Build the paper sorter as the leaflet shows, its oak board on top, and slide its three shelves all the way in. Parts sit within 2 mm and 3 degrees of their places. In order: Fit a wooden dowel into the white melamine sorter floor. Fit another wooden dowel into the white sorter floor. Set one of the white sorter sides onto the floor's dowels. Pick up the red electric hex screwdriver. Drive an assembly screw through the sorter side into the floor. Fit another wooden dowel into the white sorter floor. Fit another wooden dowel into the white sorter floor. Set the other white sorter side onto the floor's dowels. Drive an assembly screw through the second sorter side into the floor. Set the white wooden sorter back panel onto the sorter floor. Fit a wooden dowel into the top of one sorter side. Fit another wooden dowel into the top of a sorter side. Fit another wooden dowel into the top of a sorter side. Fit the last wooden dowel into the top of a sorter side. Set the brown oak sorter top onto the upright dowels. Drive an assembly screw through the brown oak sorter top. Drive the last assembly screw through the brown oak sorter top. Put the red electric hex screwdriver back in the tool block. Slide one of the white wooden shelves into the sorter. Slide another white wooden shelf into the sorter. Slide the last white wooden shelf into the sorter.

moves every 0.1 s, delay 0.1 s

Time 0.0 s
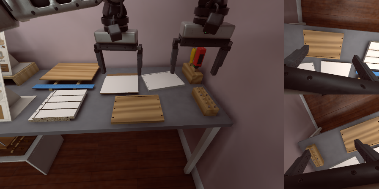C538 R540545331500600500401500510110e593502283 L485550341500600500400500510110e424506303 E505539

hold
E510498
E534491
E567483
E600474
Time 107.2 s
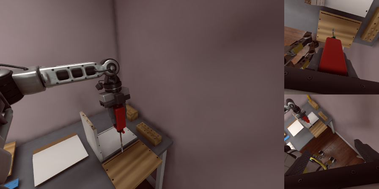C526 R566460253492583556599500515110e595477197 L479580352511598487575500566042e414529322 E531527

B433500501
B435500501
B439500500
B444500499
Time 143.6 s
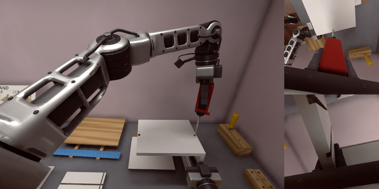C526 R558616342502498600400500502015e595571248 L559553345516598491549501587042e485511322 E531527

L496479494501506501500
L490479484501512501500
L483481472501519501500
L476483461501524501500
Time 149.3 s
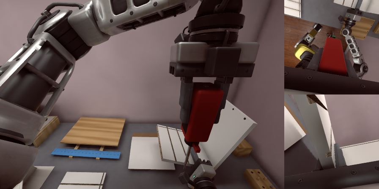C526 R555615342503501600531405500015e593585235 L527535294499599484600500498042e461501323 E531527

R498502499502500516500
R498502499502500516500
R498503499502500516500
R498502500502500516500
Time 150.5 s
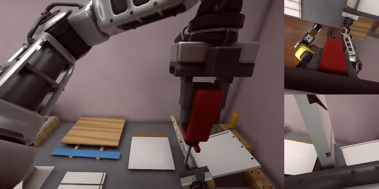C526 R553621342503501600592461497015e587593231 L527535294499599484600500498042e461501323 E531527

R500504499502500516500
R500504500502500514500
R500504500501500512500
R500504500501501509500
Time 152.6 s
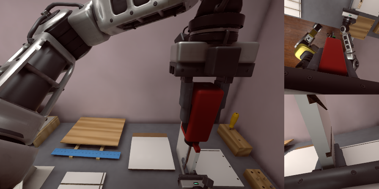C526 R553630343503502600600499497015e581596232 L527535294499599484600500498042e461501323 E531527

hold
R500499499500500500530
hold
hold
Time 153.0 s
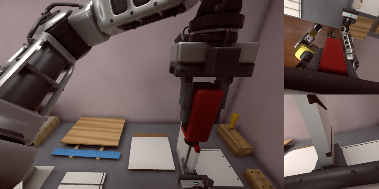C526 R553630343503501600600500497030e582596232 L527535294499599484600500498042e461501323 E531527

hold
R500502498
R500504493501500500500
R500504485
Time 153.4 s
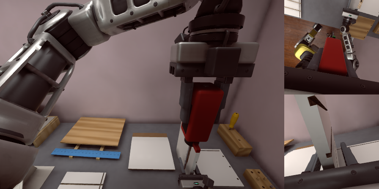C526 R553630342503501600600499497045e582596231 L527535294499599484600500498042e461501323 E531527

R499502475
R500499467
R500497462e517502471
R501497460499500500500e517499470
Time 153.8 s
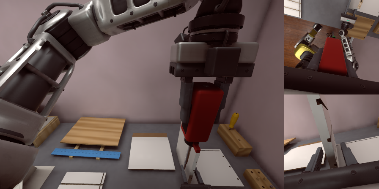C526 R553631332503501600600500497045e585597223 L527535294499599484600500498042e461501323 E531527

R502498458e516498469
R504499457e516497468
R506499457e515495469
R508499461e514493472
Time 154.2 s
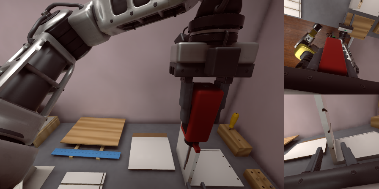C526 R553630314503502600600500497045e593596210 L527535294499599484600500498042e461501323 E531527

R506500471e509494480
R504500482
R502500492
hold
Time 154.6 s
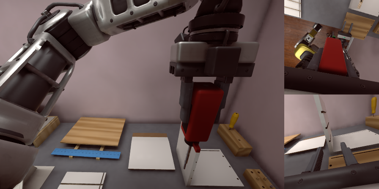C526 R556630301503502600600500497045e597594200 L527535294499599484600500498042e461501323 E531527

hold
hold
B500500501
B500500506
B500500515
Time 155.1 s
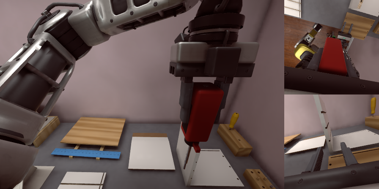C526 R556630301503502600600500497045e597594200 L527535294499599484600500498042e461501323 E531527

B500500526
L499499500 B500500536
B500500545
R499500500 L499499500 B500500553
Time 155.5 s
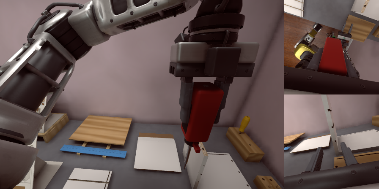C526 R556630301503502600600500497045e597594200 L527535294499599484600500498042e461501323 E531527

B500500560
B500500567
B500500573
R499499501 B500500577
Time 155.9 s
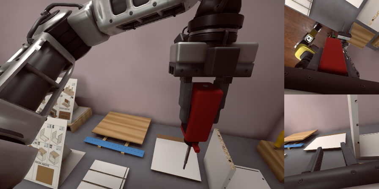C526 R556630301503502600600500497045e597594200 L527535294499599484600500498042e461501323 E531527

B500500579
B500500580
B500500580
B500500579
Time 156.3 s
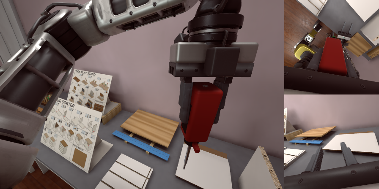C526 R555630301503502600600500497045e597594200 L527535294499599484600500498042e461501323 E531527

B500500577
B500500573
B500500567
R501500499 B500500560
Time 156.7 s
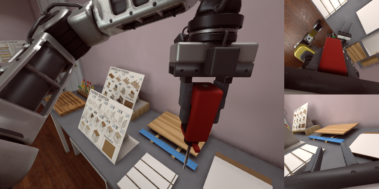C526 R555630301503502600600500497045e597594200 L527535294499599484600500498042e461501323 E531527

B500500553
B500500545
B500500536
B500500526
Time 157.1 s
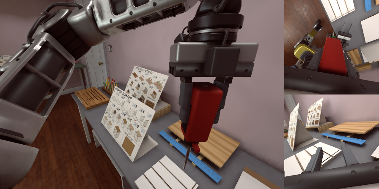C526 R556630301503502600600500497045e597594200 L527535294499599484600500498042e461501323 E531527

B500500516
R501500499 L501499500 B500500508
B498500511
B494500524
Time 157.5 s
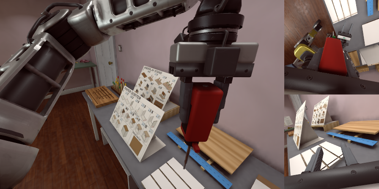C526 R556630301503502600600500497045e597594200 L527535294499599484600500498042e461501323 E531527

R499500500 B489500541
B486499555
B484499564
R499500500 L499499500 B483499569
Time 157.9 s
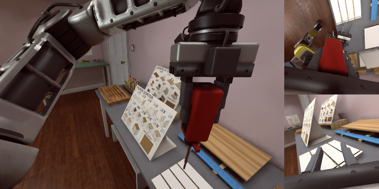C526 R556630301503502600600500497045e597594200 L527535294499599484600500498042e461501323 E531527

B483499569
B484499564
R501500500 B486499555
B489499543
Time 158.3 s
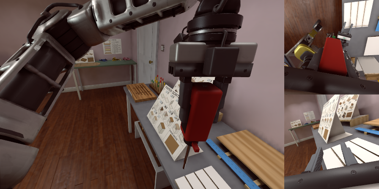C526 R556630301503502600600499497045e597594200 L527535294499599484600500498042e461501323 E531527

L501499500 B493500528
R501500500
R501500499 L502499500 B500500495
B500500479
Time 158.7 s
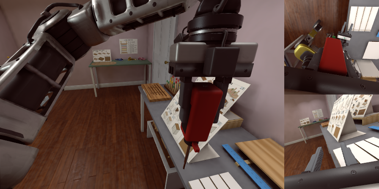C526 R556630301503502600600499497045e597594200 L527535294499599484600500498042e461501323 E531527

B500500465
R501500499 L500499499 B500500453
R501500500500501500500 B500500443
R501500500 B500500434
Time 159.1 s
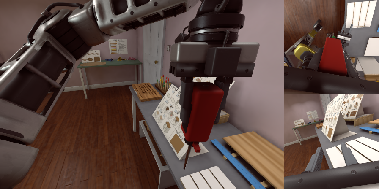C526 R556630301503502600600500497045e597594199 L527535294499599484600500498042e462501323 E531527

L501499499 B500500429
B500500426
B500500427
B500500430
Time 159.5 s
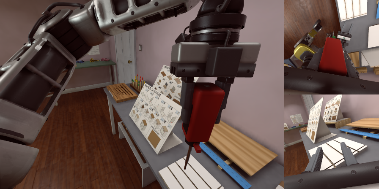C526 R556630301504502600600500496045e597594199 L528535294499599484600501498042e462501323 E531527

B500500437
L499499500 B500500445
B500500456
B500500469
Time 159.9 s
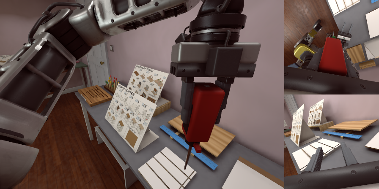C526 R556630301504502600600500496045e597594199 L527535294499599484600501498042e462501323 E531527

B500500484
R499500501 L499499500
hold
hold
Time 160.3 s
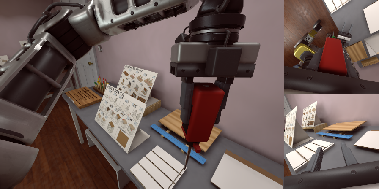C526 R556630301504502600600500496045e597594199 L527535294499599484600501498042e461501323 E531527

hold
L500499500
R500500500500499500500
hold
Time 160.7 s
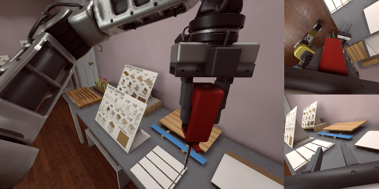C526 R556630301504502600600500496045e597594199 L527535294499599484600500498042e461501323 E531527

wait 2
E494501
E476504
E448508
E416513
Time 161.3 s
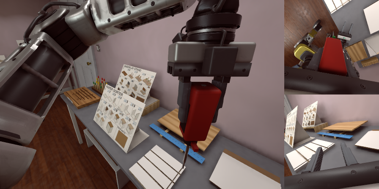C526 R554630302500502600600500500045e598594202 L525535295500599484600500501042e459501322 E530527

E387518
E363521
E348523
E341524
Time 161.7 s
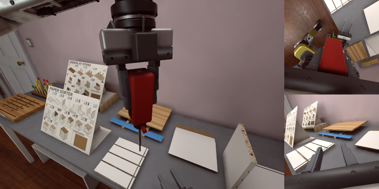C530 R518629318459502591591499541045e599592245 L495534299506599485591500542042e423499297 E505531

E343524
E354523
E373520
E399516
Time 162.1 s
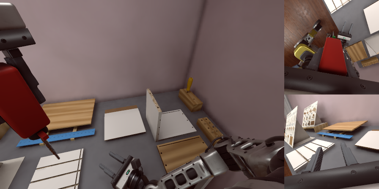C536 R457626310411502545545500589045e566590304 L451531281514599493545500590042e397497234 E466537

E432510
hold
hold
hold
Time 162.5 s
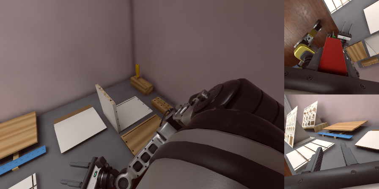C539 R431625290401502511511500599045e536589323 L436530261516599498510500599042e401495198 E446540

hold
hold
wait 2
R501498500502499499477
R503496500504498498500
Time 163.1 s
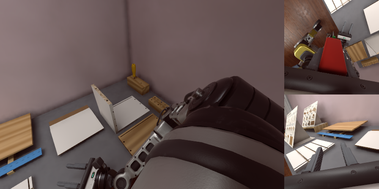C539 R430625289400502509509499600045e534589323 L435530260516599498509500600042e402495196 E445540

R509494506509497495500
R515493513515495492500
R521493521520493489500
R525495526523491487500
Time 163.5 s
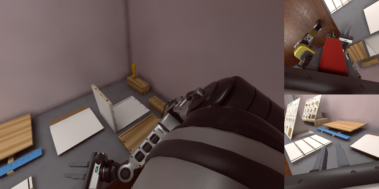C539 R435622293401510504502482598022e538584328 L435530260516599498509500600042e402495196 E445540

R527496529524489487500
R528497530524487487500
R528497531524486488500
R528498531524486488500
